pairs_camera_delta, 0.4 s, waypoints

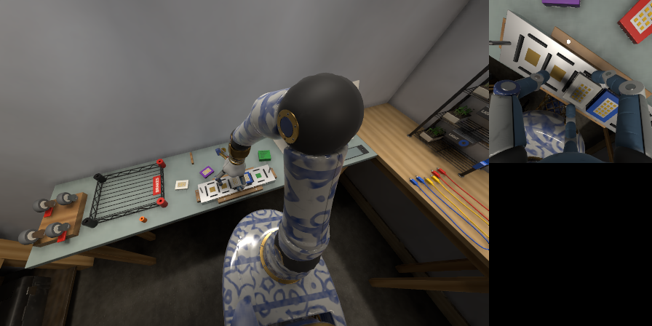R -58 79 705, -20 62 76, 92 -15 36, 73, tips 0 -45 147, 38 23 146, -39 23 147. Base. Camera 672, 0 -58 -81

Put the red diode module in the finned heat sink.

position x=-5 y=-27 z=-4 rotation rx=+0.0 ry=+1.1 rz=+1.6 grip=+2 thumb thumb_x=+0 thumb_y=-1 thumb_z=+0 index index_x=+2 index_y=+0 index_z=+0 middle middle_x=-1 middle_y=+0 middle_z=+0 | base forward=+0 left=+0 turn_left=+0.0
